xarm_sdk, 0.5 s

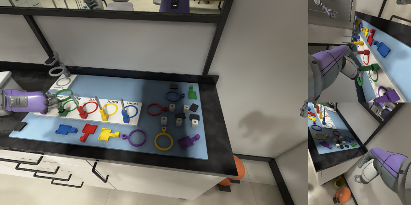R 346 -372 204, 0 0 -100, 84 54 0, 17, tips 15 24 124, 15 69 125, 7 43 74, -10 40 66. L 410 412 97, 71 0 -71, 0 100 0, 7, tips 14 -31 124, 16 -63 125, 6 -45 63, -10 -43 56. Base. Head 6 49. Camera 105 8 497, 65 7 -75, 10 -99 0
right.set_servo_cartesian([345.5, -371.7, 203.9, 179.8, -0.1, 122.8])
right.set_gripper_position(150)
right.move_thumb(14.8, 24.4, 124.3)
right.move_index(15.3, 69.2, 125.4)
right.move_middle(6.5, 43.5, 74.1)
right.move_ring(-9.9, 40.2, 65.9)
left.set_servo_cartesian([410.1, 412.1, 96.7, -179.7, 44.9, -179.7])
left.set_gripper_position(66)
left.move_thumb(13.9, -31.5, 124.0)
left.move_index(15.7, -62.6, 125.2)
left.move_middle(6.1, -45.3, 63.1)
left.move_ring(-10.1, -43.4, 55.8)
base.move(0.0, 0.0, 0.0)
head.move(5.9, 48.8)

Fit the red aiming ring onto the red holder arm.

right.set_servo_cartesian([345.5, -372.0, 203.7, 179.8, -0.1, 122.8])
right.move_index(15.2, 69.0, 125.4)
right.move_middle(6.5, 43.6, 74.3)
right.move_ring(-9.9, 40.2, 66.0)
left.set_servo_cartesian([401.1, 412.6, 105.7, -179.8, 45.0, -179.7])
left.set_gripper_position(127)
left.move_thumb(15.0, -26.5, 124.0)
left.move_index(14.7, -67.2, 125.2)
left.move_middle(6.1, -43.8, 70.6)
left.move_ring(-10.1, -40.4, 65.2)
head.move(5.8, 48.7)
